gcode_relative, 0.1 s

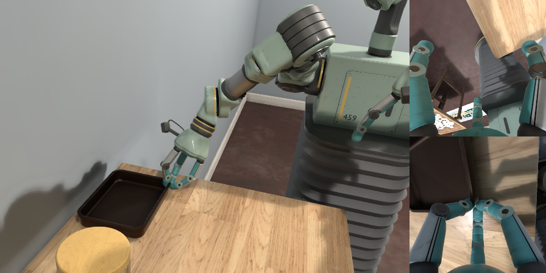R 383 -471 23, 37 -33 -87, -64 59 -50, 1, tips 0 -14 146, 5 2 146, -5 3 145. L 453 -2 272, 0 0 -100, 0 -100 0, 142, tips 0 82 147, 71 -41 147, -71 -41 147. Camera 1153 -233 566, -88 -19 -45, -25 97 8

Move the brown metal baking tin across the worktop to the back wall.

T1 G91 G1 X-0.1 Y-0.3 Z-0.1 A0.1 B0.2 C0.0 S0.0
T1 M100 (thumb) 0.5 -10.0 6.8
T1 M100 (index) 12.2 8.6 11.5
T1 M100 (middle) -8.9 5.0 7.0
